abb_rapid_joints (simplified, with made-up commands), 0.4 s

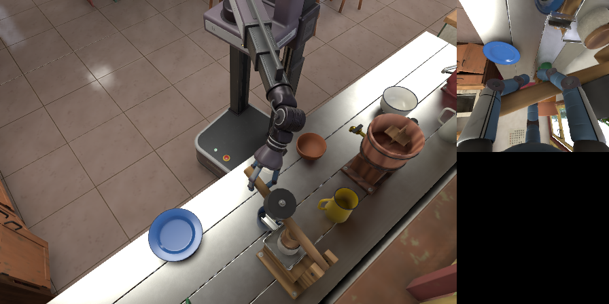R joints -53 111 125 -29 -68 1, 603 547 295, 58 3 -81, 43 84 34, 19, tips 0 -15 146, 21 4 147, -14 8 147. Torso joints 835. Camera 982 781 1186, -39 -36 -84, -67 75 -1
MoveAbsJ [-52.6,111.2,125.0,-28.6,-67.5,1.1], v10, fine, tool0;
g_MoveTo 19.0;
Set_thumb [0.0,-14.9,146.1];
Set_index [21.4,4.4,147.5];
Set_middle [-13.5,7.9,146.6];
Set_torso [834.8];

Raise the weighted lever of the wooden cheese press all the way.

MoveAbsJ [-55.1,107.4,121.1,-43.9,-61.1,-1.6], v200, fine, tool0;
g_MoveTo 4.1;
Set_thumb [0.0,-14.4,146.2];
Set_index [-6.3,11.9,138.4];
Set_middle [-13.5,7.4,146.2];
